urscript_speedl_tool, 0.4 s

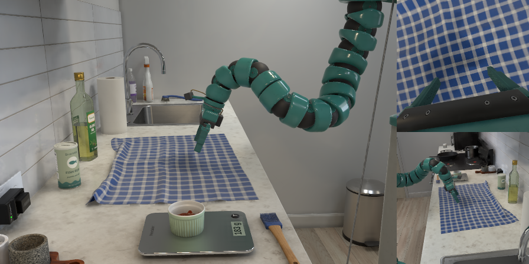R -9 356 1253, -37 93 0, -1 0 100, 110. Camera 1327, -1 25 97, 100 2 0

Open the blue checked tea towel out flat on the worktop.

speedl(in_tool([-0.134, 0.016, 0.031, 0.00, -0.41, 0.00]), a=5)
rq_move(0)
